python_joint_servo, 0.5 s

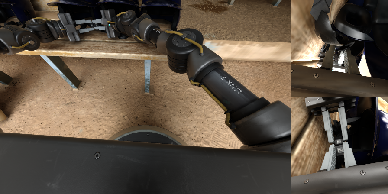R joints 90 -22 -107 26 3 26 -154, 708 303 50, 30 93 -18, 28 10 95, 18. L joints 96 61 -109 83 7 30 -163, 700 335 50, 61 -78 -14, 30 7 95, 22. Torso joints 73. Head 4 59. Camera 117 4 323, 51 3 -86, 7 -100 0
right.servo_j([1.565, -0.376, -1.872, 0.445, 0.056, 0.448, -2.689])
right.gripper.move(0.018)
left.servo_j([1.671, 1.065, -1.902, 1.448, 0.121, 0.524, -2.844])
left.gripper.move(0.022)
torso.move(0.073)
head.move(0.067, 1.029)

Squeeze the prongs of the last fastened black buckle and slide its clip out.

right.servo_j([1.558, -0.360, -1.871, 0.460, 0.067, 0.418, -2.695])
right.gripper.move(0.013)
left.servo_j([1.671, 1.079, -1.903, 1.449, 0.122, 0.521, -2.844])
left.gripper.move(0.000)
